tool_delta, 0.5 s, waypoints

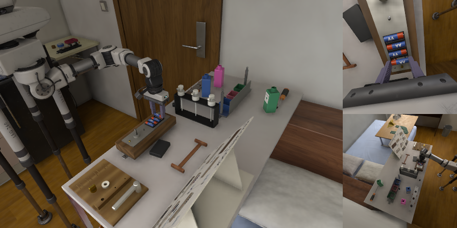R -105 601 838, 0 100 0, -79 0 61, 46. Base. Camera 679, -4 59 81, 100 7 0

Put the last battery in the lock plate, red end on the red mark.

R500499527500499499490 B500500500
